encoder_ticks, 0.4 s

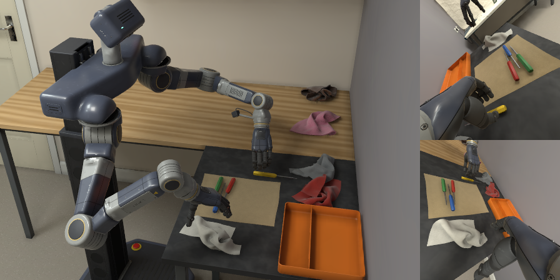R joints 75 53 -65 113 74 -88 -21, 422 -249 152, 0 0 -100, 71 71 0, 96, tips 15 -12 123, 21 106 124, 4 106 125, -13 107 122, -28 104 102. L joints 58 68 -88 84 99 -68 -61, 489 197 62, 3 0 -100, -18 98 0, 31, tips 15 -24 124, 21 -70 125, 4 -70 125, -12 -70 122, -27 -72 110. Torso joints 535. Base. Camera 761 -1295 1129, -25 81 -54, 96 29 -1
2900,2655,1307,3330,2895,1045,1813,96,15,-12,123,21,106,124,4,106,125,-13,107,122,-28,104,102,2707,2826,1049,3001,3175,1278,1352,31,15,-24,124,21,-70,125,4,-70,125,-12,-70,122,-27,-72,110,535,0,0,2048

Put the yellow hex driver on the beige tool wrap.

2900,2655,1307,3330,2896,1045,1814,96,15,-12,123,21,106,124,4,106,125,-13,107,122,-28,104,102,2662,2807,1060,2909,3202,1230,1217,31,15,-24,124,21,-70,125,4,-69,125,-12,-70,122,-27,-71,110,535,0,0,2048
